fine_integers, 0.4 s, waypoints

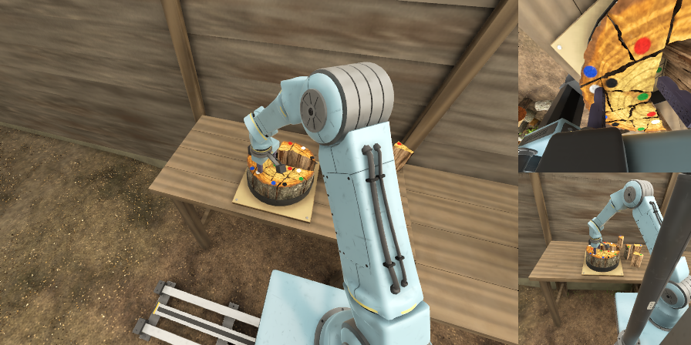R 477 330 144, 1 -1 -100, 93 -36 1, 68. Base. Camera 12 205 734, 59 17 -79, 27 -96 0
47667,33042,14436,25833,17730,25,6754,0,0,0

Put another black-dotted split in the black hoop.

47667,33042,14836,25807,17704,34,7200,3,42,1
